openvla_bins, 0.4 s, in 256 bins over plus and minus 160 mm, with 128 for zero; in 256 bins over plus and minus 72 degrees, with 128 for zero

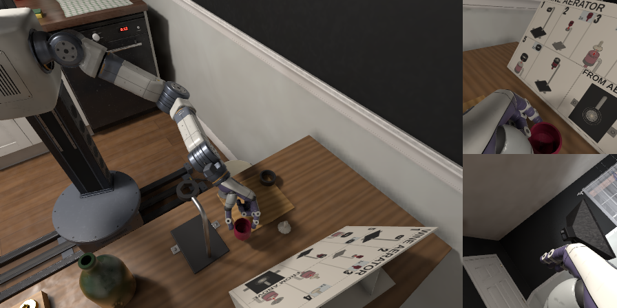R -502 -162 363, 100 2 -6, -7 38 -92, 96, tips 15 -12 123, 21 106 124, 4 106 125, -13 107 122, -28 104 102. L 33 200 752, 3 100 5, -100 3 -5, 31, tips 15 -13 125, 15 -76 125, 6 -44 74, -10 -40 66, -21 -39 60. Camera 780, 2 -67 -74

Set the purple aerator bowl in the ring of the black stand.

128 128 128 128 128 128 255 128 128 128 128 128 128 128 128 128 128 128 128 128 128 128 128 128 128 128 128 128 39 128 126 127 129 133 127 128 128 125 129 128 126 129 128 125
